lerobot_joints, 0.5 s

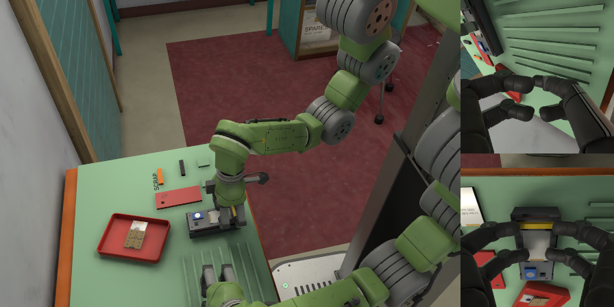R joints -25 -31 50 97 119 147 52, 362 -70 866, 7 0 -100, -6 100 0, 34, tips 19 -26 129, 18 24 128, -18 17 129, -18 -18 128. L joints 18 -24 45 95 97 -140 -43, 429 141 912, 20 -61 -77, 16 79 -59, 0, tips 0 0 147, 18 -11 108, -18 -11 109, -18 11 109. Torso joints 720. Base. Camera 434 463 1664, -11 -67 -73, -98 18 -2
{"right_j1.pos": -25.4, "right_j2.pos": -30.7, "right_j3.pos": 49.8, "right_j4.pos": 97.0, "right_j5.pos": 118.9, "right_j6.pos": 147.2, "right_j7.pos": 51.7, "right_grip.pos": 27, "right_thumb_x.pos": 18.6, "right_thumb_y.pos": -25.9, "right_thumb_z.pos": 128.9, "right_index_x.pos": 18.4, "right_index_y.pos": 24.3, "right_index_z.pos": 128.5, "right_middle_x.pos": -18.4, "right_middle_y.pos": 17.0, "right_middle_z.pos": 128.6, "right_ring_x.pos": -18.4, "right_ring_y.pos": -17.7, "right_ring_z.pos": 128.3, "left_j1.pos": 17.7, "left_j2.pos": -24.3, "left_j3.pos": 44.7, "left_j4.pos": 94.6, "left_j5.pos": 96.5, "left_j6.pos": -140.0, "left_j7.pos": -42.6, "left_grip.pos": 0, "left_thumb_x.pos": 0.0, "left_thumb_y.pos": 0.1, "left_thumb_z.pos": 147.0, "left_index_x.pos": 18.4, "left_index_y.pos": -11.2, "left_index_z.pos": 108.0, "left_middle_x.pos": -18.4, "left_middle_y.pos": -11.3, "left_middle_z.pos": 108.6, "left_ring_x.pos": -18.4, "left_ring_y.pos": 11.2, "left_ring_z.pos": 108.5, "t1.pos": 719.9, "forward.pos": 0.0, "left.pos": 0.0, "turn_left.pos": 0.0}

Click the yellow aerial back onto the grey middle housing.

{"right_j1.pos": -25.6, "right_j2.pos": -31.8, "right_j3.pos": 51.7, "right_j4.pos": 96.8, "right_j5.pos": 117.4, "right_j6.pos": 148.9, "right_j7.pos": 50.4, "right_grip.pos": 15, "right_thumb_x.pos": 18.6, "right_thumb_y.pos": -21.6, "right_thumb_z.pos": 128.5, "right_index_x.pos": 18.4, "right_index_y.pos": 17.2, "right_index_z.pos": 128.4, "right_middle_x.pos": -18.4, "right_middle_y.pos": 16.9, "right_middle_z.pos": 128.6, "right_ring_x.pos": -18.4, "right_ring_y.pos": -17.9, "right_ring_z.pos": 128.0, "left_j1.pos": 17.7, "left_j2.pos": -24.4, "left_j3.pos": 44.9, "left_j4.pos": 94.6, "left_j5.pos": 96.7, "left_j6.pos": -140.2, "left_j7.pos": -42.3, "left_grip.pos": 0, "left_thumb_x.pos": 0.6, "left_thumb_y.pos": 0.5, "left_thumb_z.pos": 146.6, "left_index_x.pos": 18.4, "left_index_y.pos": -11.1, "left_index_z.pos": 107.9, "left_middle_x.pos": -18.4, "left_middle_y.pos": -11.4, "left_middle_z.pos": 108.5, "left_ring_x.pos": -18.4, "left_ring_y.pos": 11.3, "left_ring_z.pos": 108.5, "t1.pos": 719.2, "forward.pos": 0.2, "left.pos": -0.1, "turn_left.pos": 0.0}
